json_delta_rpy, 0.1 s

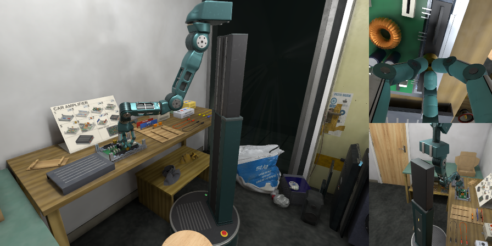R 500 6 902, 0 1 -100, -33 94 1, 8, tips 0 -13 152, 9 5 151, -12 7 153. Base. Camera 388 1072 1422, -20 -91 -35, -98 22 0

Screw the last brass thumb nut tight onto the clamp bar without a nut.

{"arm": {"position": {"x": 0.4, "y": 0.0, "z": 1.9}, "rotation": {"roll": -0.4, "pitch": -0.2, "yaw": -12.9}, "grip": 0.07, "index": {"index_x": 1.6, "index_y": 0.8, "index_z": 1.3}}}
